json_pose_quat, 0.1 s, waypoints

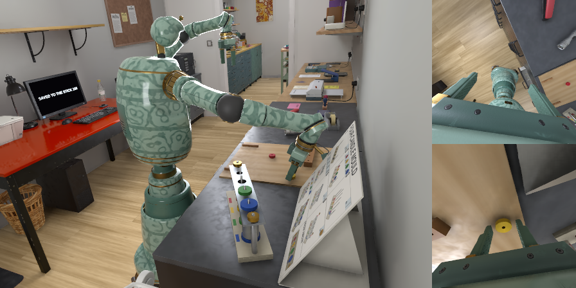R 339 -585 31, -20 28 -94, -83 -56 1, 50. L 474 110 368, 0 0 -100, 0 -100 0, 110. Base. Camera -294 -1334 569, 38 84 -38, 89 -44 -8
{"right": {"position": [0.339, -0.585, 0.031], "rotation": [0.076, -0.868, 0.465, 0.158], "gripper": 0.050}, "left": {"position": [0.474, 0.110, 0.368], "rotation": [0.000, -1.000, 0.000, 0.000], "gripper": 0.110}, "base": [0.000, 0.000, 0.000]}

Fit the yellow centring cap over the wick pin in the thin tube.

{"right": {"rotation": [0.077, -0.868, 0.464, 0.157], "gripper": 0.010}}
